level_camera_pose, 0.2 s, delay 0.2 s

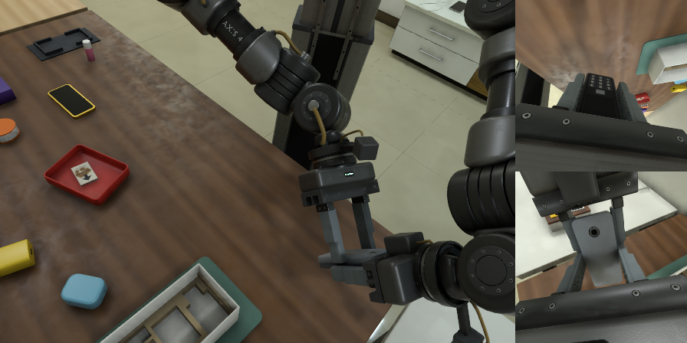R 182 445 237, 24 52 -82, -88 -23 -41, 49. L 186 463 216, -40 83 39, -88 -24 -40, 50. Base. Camera 588, 7 77 64, 100 -10 0
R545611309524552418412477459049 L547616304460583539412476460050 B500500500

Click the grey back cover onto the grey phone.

R545612309523553419412476459039 L545615306460582541411476461040
